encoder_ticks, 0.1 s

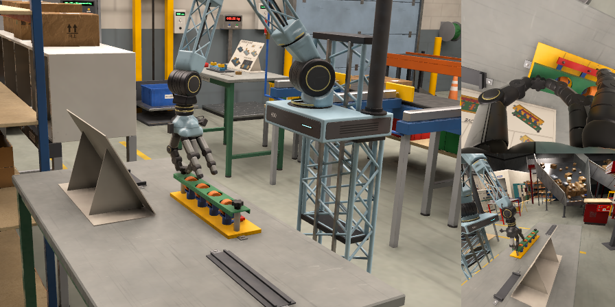R joints 16 31 18 129 -24 23 -85, 553 -5 106, 0 0 -100, -29 96 0, 23, tips 0 -24 175, 30 113 166, 0 22 177, -30 112 167. Torso joints 608. Base. Camera 1297 1668 645, -47 -85 -26, -88 47 3
2231,2406,2250,3515,1775,2304,1081,23,0,-24,175,30,113,166,0,22,177,-30,112,167,608,0,0,2048

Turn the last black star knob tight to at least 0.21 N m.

2157,2397,2166,3515,1886,2290,1326,8,0,-16,172,30,105,171,0,7,172,-30,106,171,608,0,0,2048
